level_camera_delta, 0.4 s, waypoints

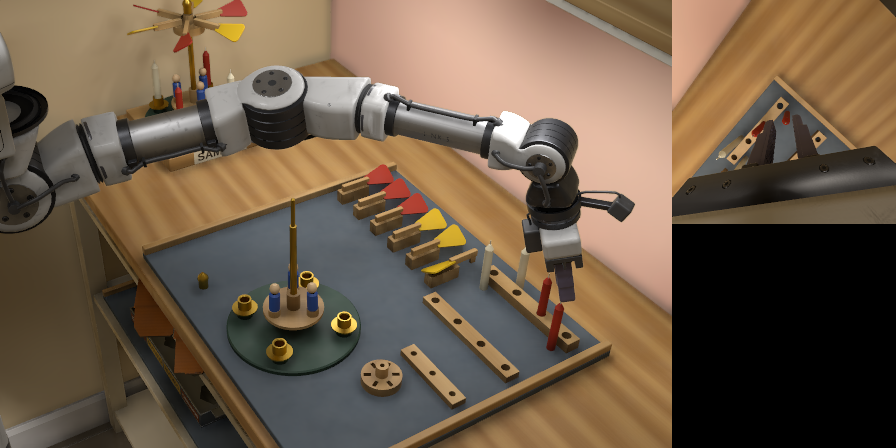R 336 838 979, 26 97 -2, -6 0 -100, 25. Base. Camera 973, 1 60 80, 100 -2 0

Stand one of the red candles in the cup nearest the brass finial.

R500552499499501499500 B500500500
